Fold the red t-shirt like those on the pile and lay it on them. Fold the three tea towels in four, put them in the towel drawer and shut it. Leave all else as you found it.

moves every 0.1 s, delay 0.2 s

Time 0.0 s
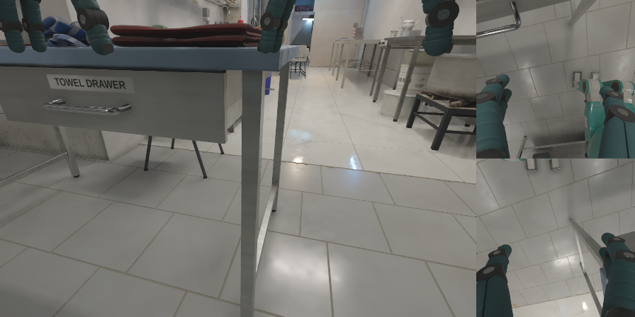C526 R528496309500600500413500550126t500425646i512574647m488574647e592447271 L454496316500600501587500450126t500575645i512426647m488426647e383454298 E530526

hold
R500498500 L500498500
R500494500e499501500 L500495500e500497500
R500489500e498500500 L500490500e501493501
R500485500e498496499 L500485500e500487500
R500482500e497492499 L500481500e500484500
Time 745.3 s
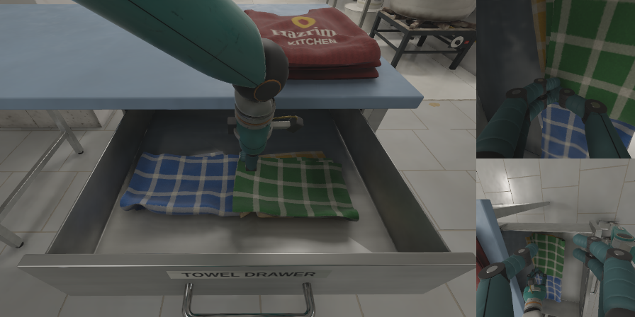C546 R578534296496598521501521402050t500466646i512533647m488533647e636456238 L508585334500595531501531405000t500501642i512498645m488499645e462483279 E500546

L498503502
hold
hold
hold
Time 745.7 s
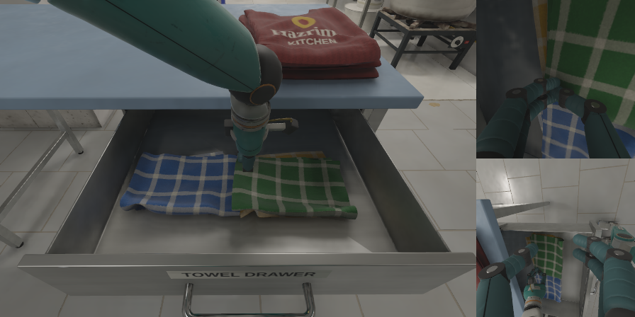C546 R578534296496598521501521402050t500466646i512533647m488533647e636456238 L507586335500595531502531405000t500501643i512498645m488499645e462486278 E500546

L499496500
L499491499e499488505
L500489499e499485505
L501489499
L500490499
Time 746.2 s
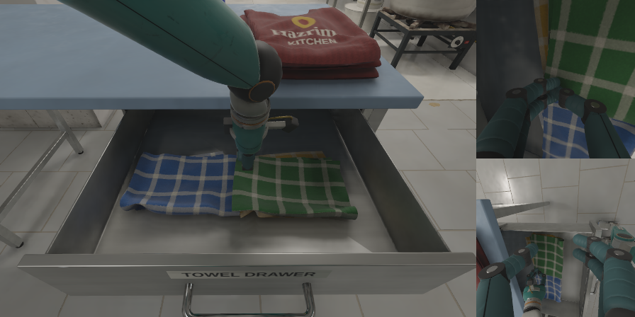C546 R578534296496598521501521402050t500466646i512533647m488533647e636456238 L507584335500595531501531405000t500501643i512498645m488499645e462481280 E500546

L499488498
L498484493
L496479488501500500500t500487493i500511495m500512494
L495476486502500500500t500493496i500506497m500507497
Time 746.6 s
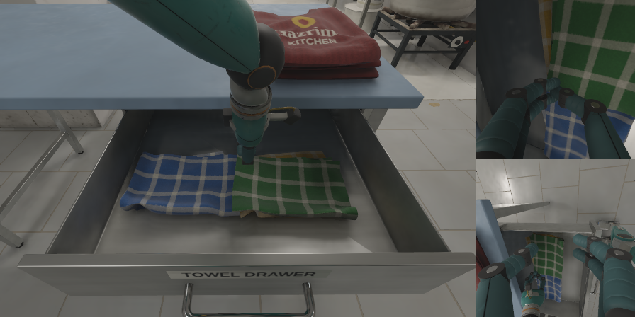C546 R578534296496598521501521402050t500466646i512533647m488533647e636456238 L507580334500595531502531405000t500501643i512498645m488499645e460478281 E500546

L495476486502500500500t500499499i500501500m500501499
L495477486t500503501i500498501m500499501e493470504
L495477485501500501500t500502500m500499500
L495477485i500498500
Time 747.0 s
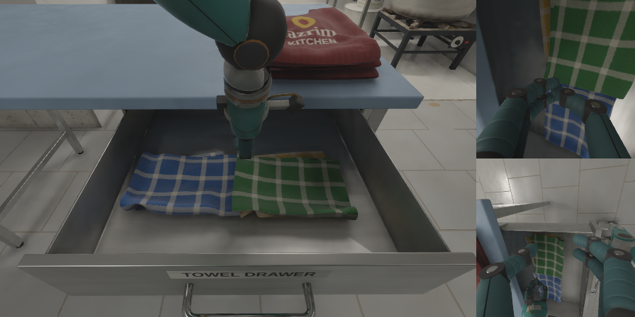C546 R578534296496598521501521402050t500466646i512533647m488533647e636456238 L505570329500594533501533406000t500502643i512497645m488498646e455465284 E500546

L493476485502500500500t500501500
L487480482503500499500t500503500i500497500m500497500
L479485478503500499500t500507501i500494501m500494501
L476487476504500499500t500512501i500490501m500488501
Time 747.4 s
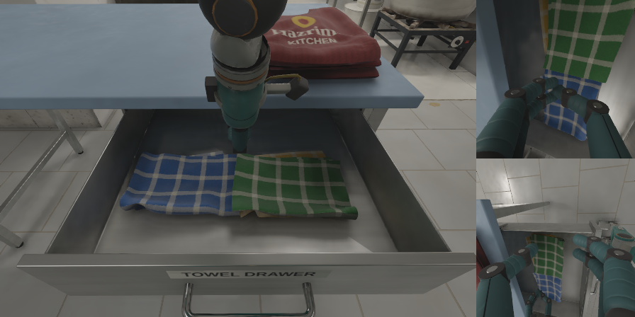C546 R578534296496598521501521402050t500466646i512533647m488533647e636456238 L503559322500593536501536407000t500504643i512496646m488497646e452452285 E500546

L476487476504500499500t500508502i500493501m500492501e480482497
L476487476504500499500t500509501i500492500m500491500
L476486476504500500500m500494500
L475487476504500500500t500506500i500494500m500493500
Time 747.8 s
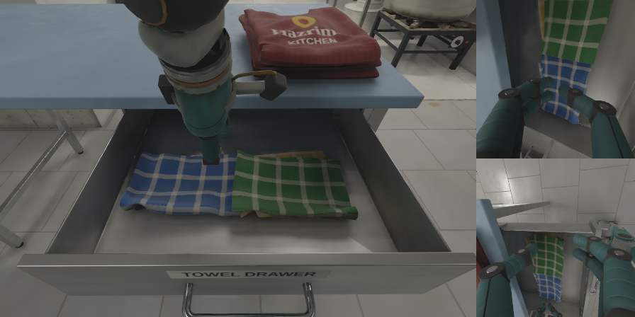C546 R578534296496598521501521402050t500466646i512533647m488533647e636456238 L493553312502591541502541409009t500514645i512488647m488488647e443444284 E500546

L475486476504500499500t500504500i500495500
L476487476504500499500t500505500i500494500m500495500
L476487476504500499500m500496500e479493495
L476487476504500499500t500505500i500495500m500495500e480493494
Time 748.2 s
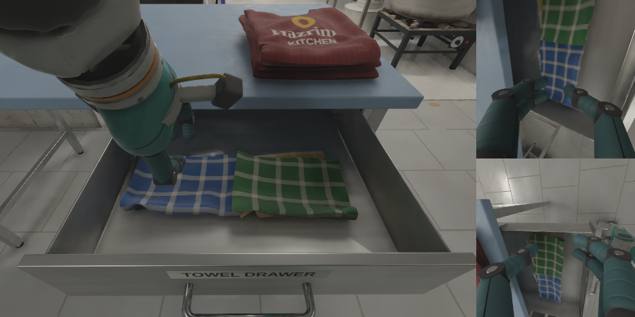C546 R578534296496598521501521402050t500466646i512533647m488533647e636456238 L482546301503588547502547412023t500521645i512481646m488481647e432440282 E500546

L478487478504500500500
L486492486502500500500
hold
hold
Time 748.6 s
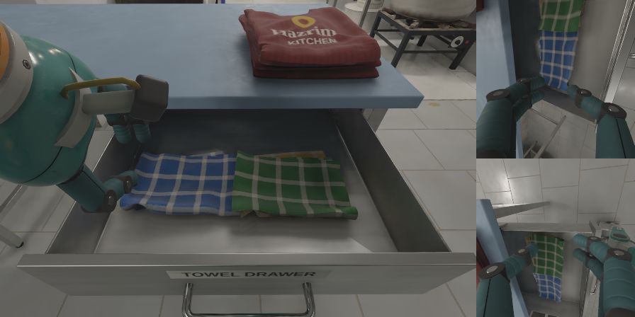C546 R578534296496598521501521402050t500466646i512533647m488533647e636456238 L472540291504585553503553415033t500526645i512476646m488476647e422437280 E500546

L501500501
hold
hold
B496498500
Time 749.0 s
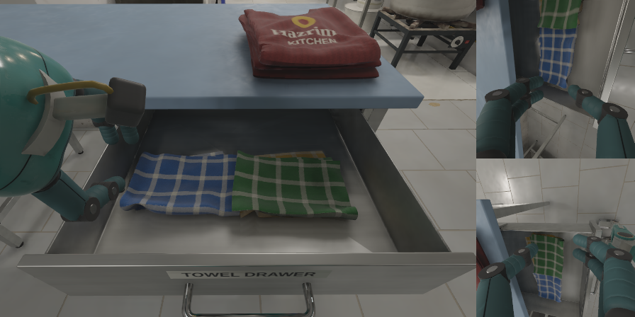C546 R578534296496598521501521402050t500466646i512533647m488533647e636456238 L471540290504585553503553415035t500527645i512475646m488475647e421437279 E500546

B487491501
B474482501
B464476501
B461474502
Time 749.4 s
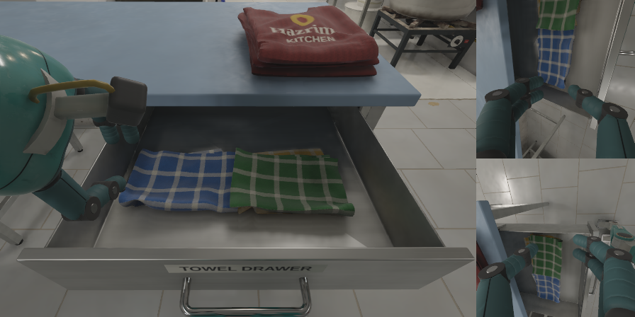C546 R578534296497598521501521402050t500466646i512533647m488533647e635456238 L471540290505585553503553415035t500527645i512475646m488475647e421437280 E500546

B464476502
B474483501
B488492500
hold
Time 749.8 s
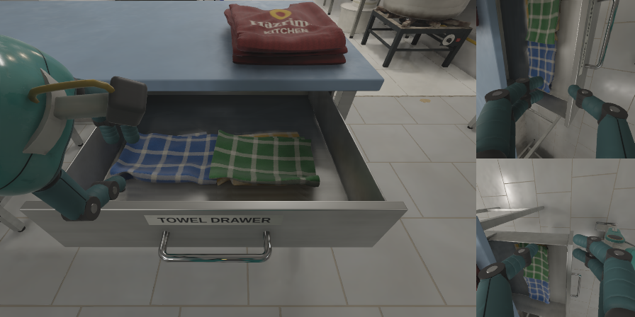C545 R578534296496598521501521402050t500466646i512533647m488533647e634456240 L471540290504585553502553415035t500527645i512475646m488475647e420437282 E500546

hold
hold
hold
hold
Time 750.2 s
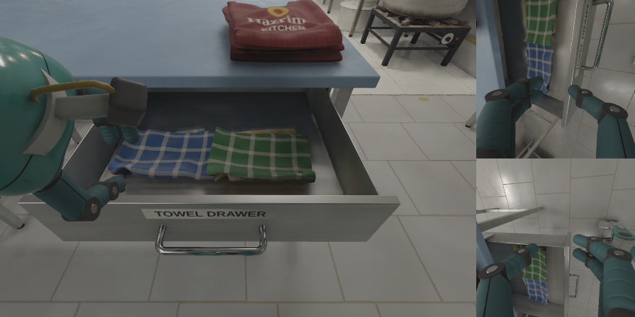C546 R578534296496598521501521402050t500466646i512533647m488533647e636456237 L471540290504585553503553415035t500527645i512475646m488475647e422437279 E500546

hold
hold
hold
hold
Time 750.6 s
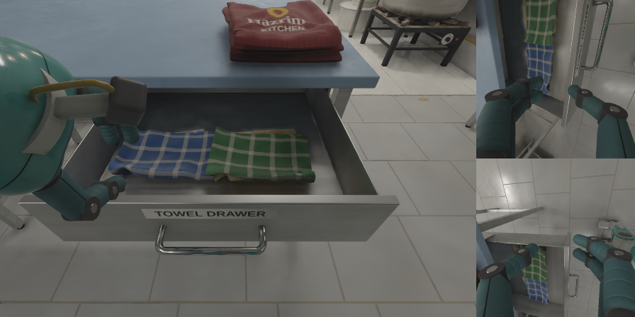C546 R578534296496598521501521402050t500466646i512533647m488533647e636456238 L471540290504585553503553415035t500527645i512475646m488475647e421437279 E500546

L505505494504500501500e501522506
L509515488508500501500e510543511
L511523485509500501500e517552512
L511523486509500500500e515554507
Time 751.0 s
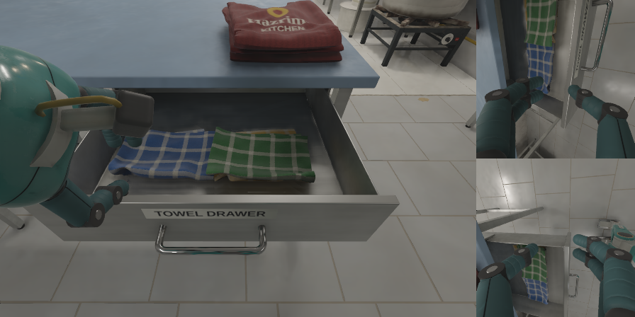C546 R578534296496598521501521402050t500466646i512533647m488533647e636456238 L472542288503583556502556417035t500527645i512475646m488475647e421440280 E500546

L511524484508500500500e517554504
L511524484508500501500e524549501
L511523485508500501500e528545498
L512523486508500501500e520546493
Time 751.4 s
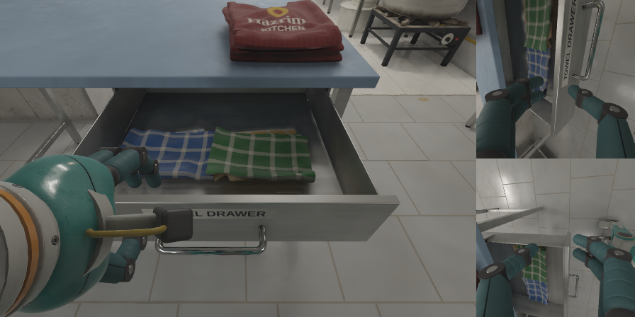C546 R578534296496598521501521402050t500466646i512533647m488533647e636456238 L477552282503575566502566425035t500527645i512475646m488475647e428463284 E500546

L510522489507500501500e510544490
L509518494506500500500e508532490
L509517497505500500500e512525492
L509517498505500500500
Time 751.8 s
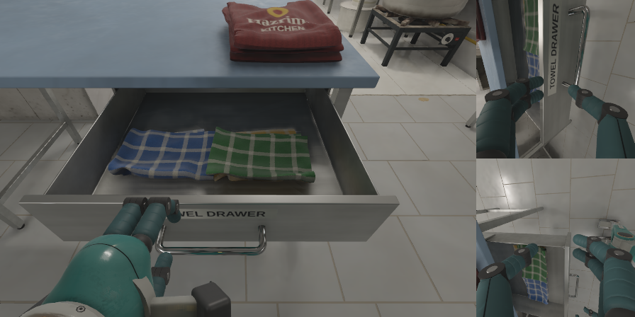C546 R578534296496598521501521402050t500466646i512533647m488533647e636456238 L481562277501567574501574433035t500527645i512475646m488475647e437483281 E500546

L510518497505500500500e508525490
L509517497505500501500e503527487
L508517497505500501500e504525487
L509517497505500500500e505525486
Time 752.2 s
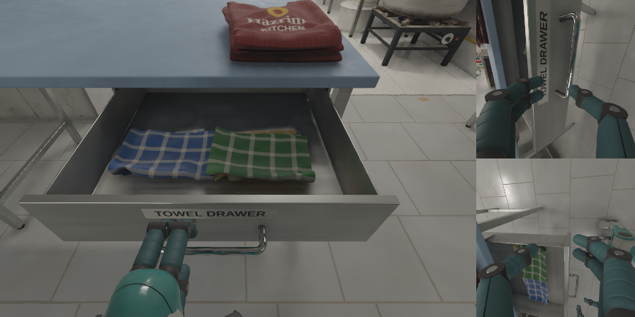C546 R578534296496598521501521402050t500466646i512533647m488533647e636456238 L486570276500560580500580440035t500527645i512475646m488475647e442498276 E500546

L510517497505500500500e502526484
L509516497505500500500e500525483
L505509498e500514489
L502503499
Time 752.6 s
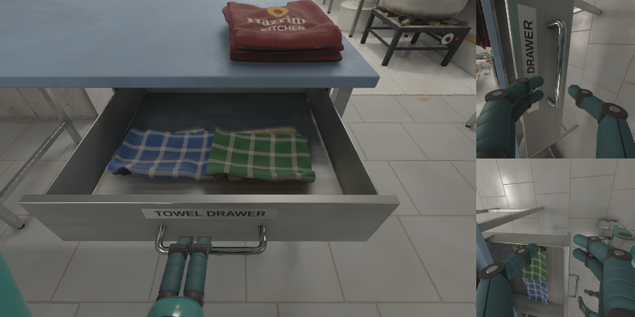C546 R578534296496598521501521402050t500466646i512533647m488533647e636456238 L489576275500555584500584445035t500527645i512475646m488475647e443506271 E500546

L500500500500500500500
hold
L500501501m500501500
L500504506t500499500
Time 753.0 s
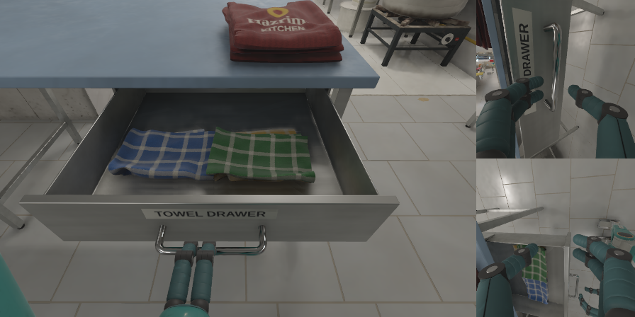C546 R578534296496598521501521402050t500466646i512533647m488533647e636456238 L490578274500553585500585447035t500527645i512475646m488475647e443510268 E500546

L499507511t500500501
L499508513t500499500
L500508512
L500508513i500501500
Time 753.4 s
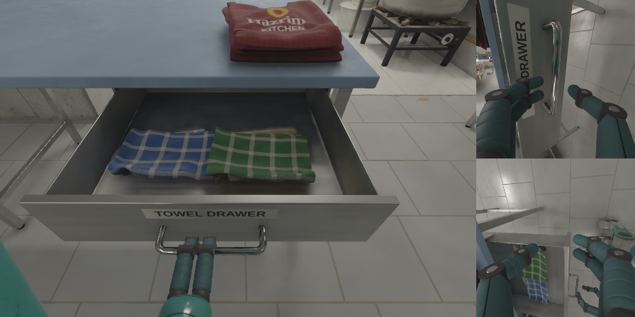C546 R578534296496598521501521402050t500466646i512533647m488533647e636456238 L490580278500553585500585447035t500527646i512475646m488475647e443509268 E500546

L500507512
L500504507
L500501502
hold
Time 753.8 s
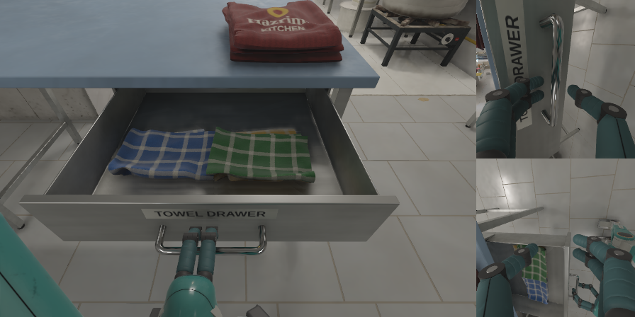C546 R578534296496598521501521402050t500466646i512533647m488533647e636456238 L490583283500553585500585447033t500526645i512475646m488475647e442509269 E500546

hold
hold
hold
L500500499
L500500498
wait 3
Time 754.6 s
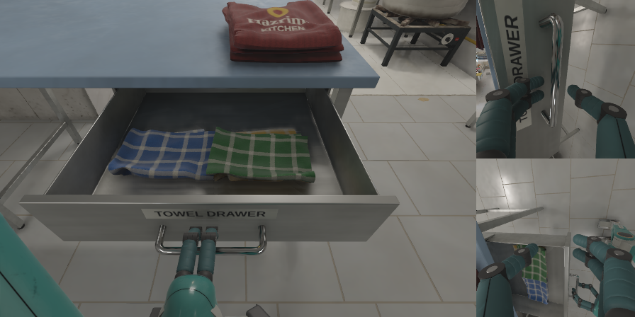C546 R578534296496598521501521402050t500466646i512533647m488533647e636456238 L490583282500553585500585447033t500526645i512476646m488475647e441509269 E500546

Lt500495500i500505500m500506500
hold
Li500505500m500506500
Lt500496500i500505500m500506500
Lt500496500i500505500m500506500
Lt500496500i500505500m500506500
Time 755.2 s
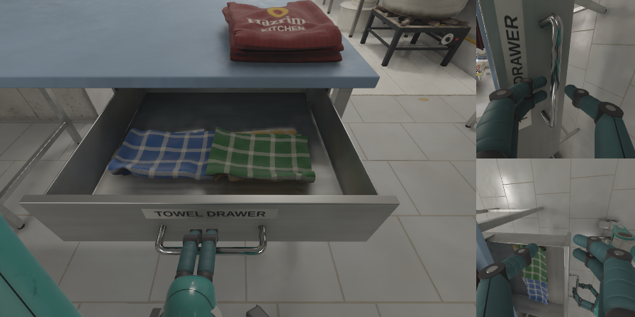C546 R578534296496598521501521402050t500466646i512533647m488533647e636456238 L490583282500553585500585447023t500521645i512480646m488481647e441509268 E500546

Lt500496500i500505500m500506499
Lt500496500i500505500m500501499
Lt500496500i500505500
Lt500496500i500500499
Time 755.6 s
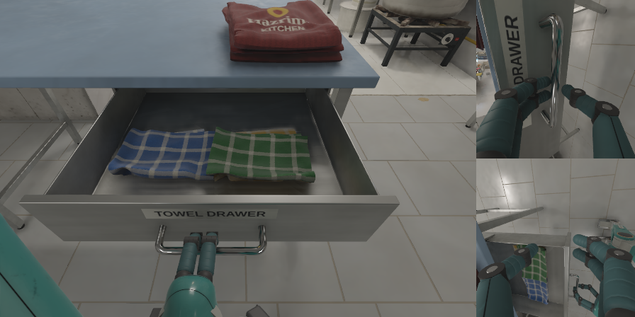C546 R578534296496598521501521402050t500466646i512533647m488533647e636456238 L490583283500553585500585447014t500517645i512485647m488486647e441509268 E500546

Lt500496500i500499499
Lt500495500
Lt500496499i500506499m500504499
Lt500488494i500514496m500512496
Lt500480488i500520492m500519492
Lt500478486i500521490m500519491
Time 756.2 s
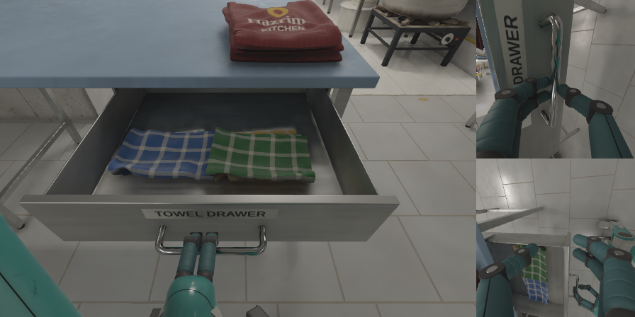C546 R578534296496598521501521402050t500466646i512533647m488533647e636456238 L490583282500553585500585447009t500511646i512485647m488485647e441509268 E500546

Lt500477487m500519492
Lm500519492
Li500520491
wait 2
L500500502e502497503
L500500505
L499499508
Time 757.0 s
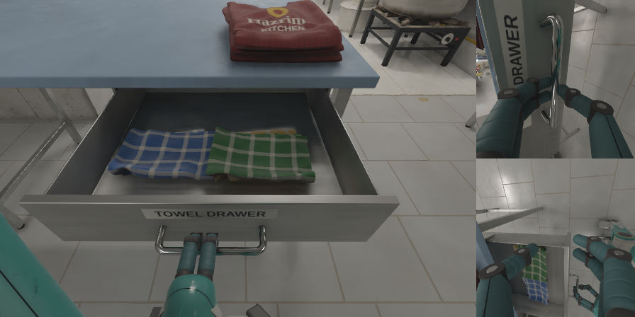C546 R578534296496598521501521402050t500466646i512533647m488533647e636456238 L490583283500553585500585447005t500510645i512488646m488488646e441509268 E500546

L499499511
L500499512
L501496510t500478488i500511496m500509496
L501495515i500509496m500508496
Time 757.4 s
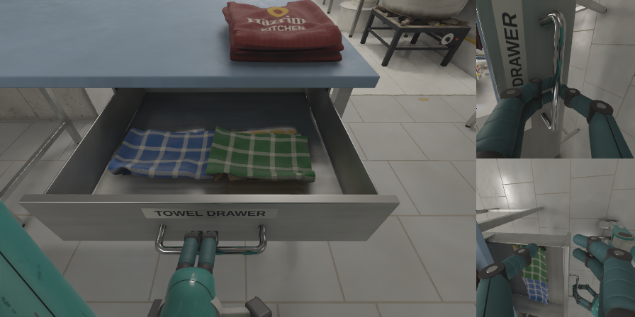C546 R578534296496598521501521402050t500466646i512533647m488533647e636456238 L490584285500554584500584446000t500508644i512496644m488496644e441508270 E500546

L500495522e499488507
L500495526i500508496
L501495527i500508496
L501496529
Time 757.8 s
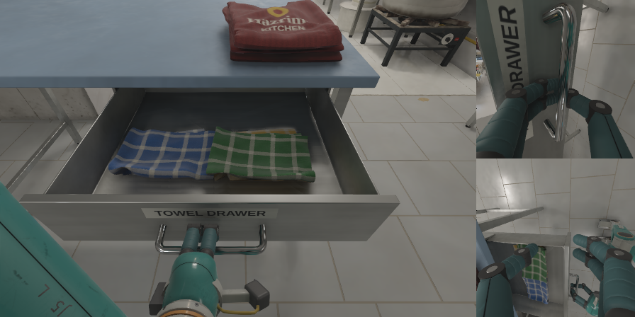C546 R578533296496598521501521402050t500466646i512533647m488533647e636456238 L490584290500553585500585447000t500507643i512501642m488500642e441506271 E500546

L501496531
L500496530e499486508
L500496530
L500495530
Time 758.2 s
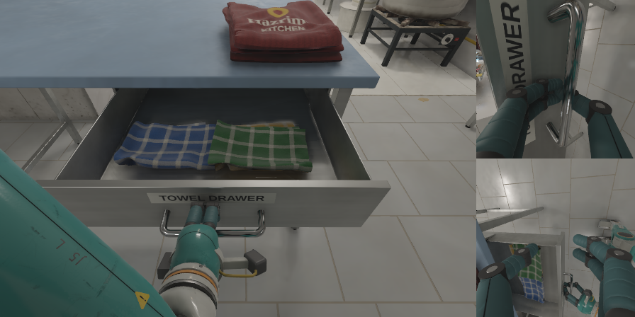C546 R578534296496598521501521402050t500466646i512533647m488533647e636456238 L490584299500552585500585448000t500507643i512502642m488501641e440504272 E500546

L500495530
L500496531
L500495531e501488507
L500495530e502488507
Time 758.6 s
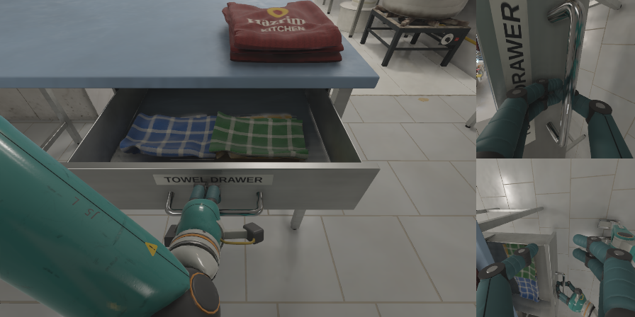C546 R578534296496598521501521402050t500466646i512533647m488533647e636456238 L490584309500553585500585447000t500507643i512502642m488501641e440501274 E500546

L500495531e501490506
L500495531e500491505
L500495531e501491505
L500495531
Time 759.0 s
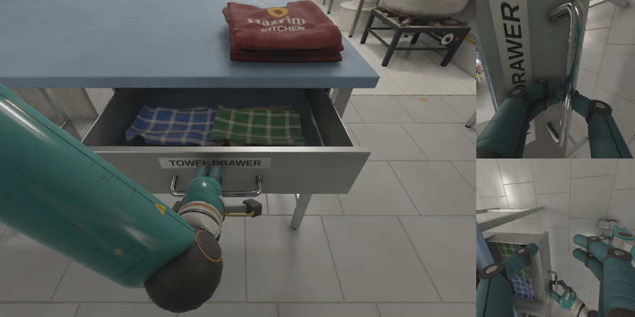C546 R578534296496598521501521402050t500466646i512533647m488533647e636456238 L490584320500552585500585448000t500507643i512502642m488501641e441498276 E500546

L500495531
L500495531
L500495530
L500495530e505492504
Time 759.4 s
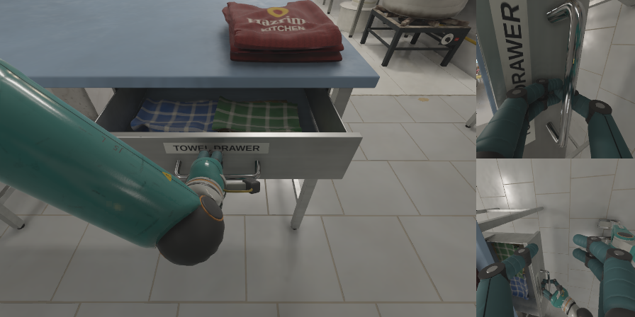C546 R578534296496598521501521402050t500466646i512533647m488533647e636456238 L490584328500552585500585448000t500507643i512502642m488501641e441497276 E500546

L499495531e507492504
L499495531
L499495531
L499495530
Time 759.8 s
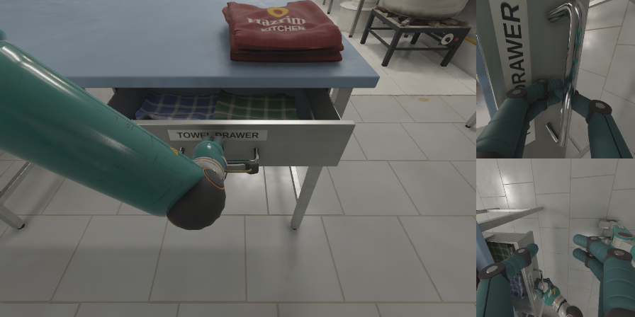C546 R578534296496598521501521402050t500466646i512533647m488533647e636456238 L490584338500552585500585448000t500506643i512502642m488501641e443496277 E500546

L499494529
L499494526
L499494523
L499494521
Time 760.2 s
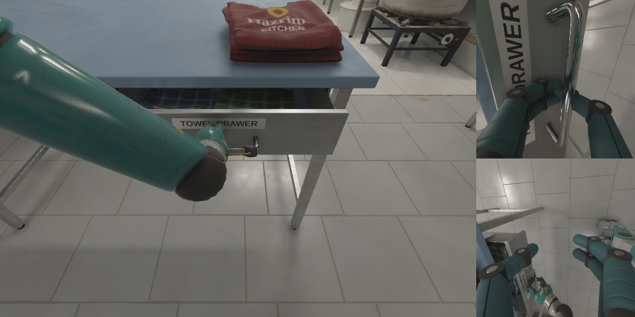C546 R578534296496598521501521402050t500466646i512533647m488533647e636456238 L490584347500553585501585447000t500506643i512502642m488501641e445497276 E500546

L499494520
L499494515
hold
L499494508
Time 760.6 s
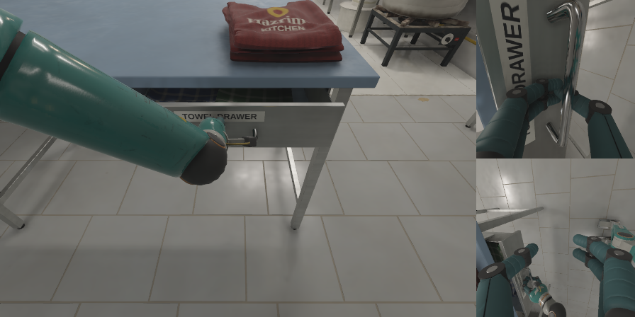C546 R578534296496598521501521402050t500466646i512533647m488533647e636456238 L490584353500553585501585447000t500506643i512502642m488501641e448498275 E500546

hold
B501500500
B509500500
B521500500
Li500507496 B527500500
B523500500
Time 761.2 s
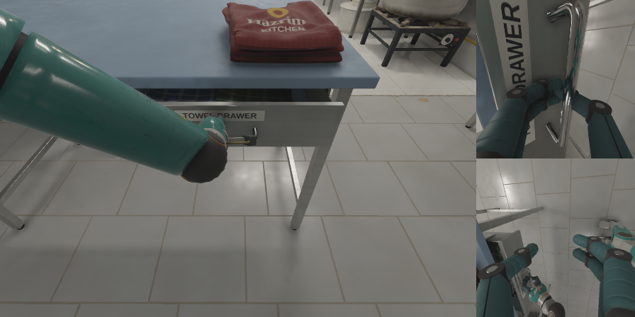C545 R578534296496598521501522402050t500466646i512533647m488533647e636456239 L490584353500552585501585448000t500507643i512502642m488502641e448499276 E500546

hold
L499494504m500506497
hold
hold
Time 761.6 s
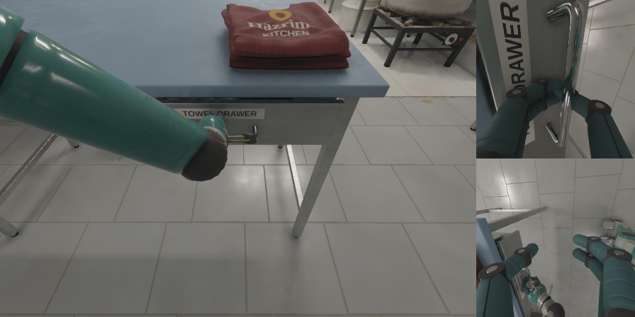C546 R578534296496598521501521402050t500466646i512533647m488533647e636456237 L490584354500553585501585447000t500506643i512501642m488501641e448498274 E500546

Lt500479488i500508496
hold
Lm500507496
hold
